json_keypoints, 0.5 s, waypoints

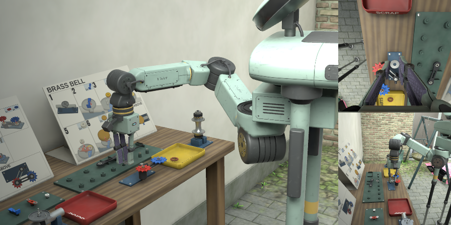R 645 36 89, 1 0 -100, 98 -22 1, 21. Camera -90 1233 675, 41 -86 -30, -91 -42 -4
{"arm": {"points": [643.0, 36.2, 208.6, 624.5, 40.5, 88.3, 664.7, 31.4, 88.9]}}

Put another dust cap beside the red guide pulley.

{"arm": {"points": [597.2, 17.3, 199.4, 580.1, 21.0, 79.4, 614.7, 13.2, 79.5]}}
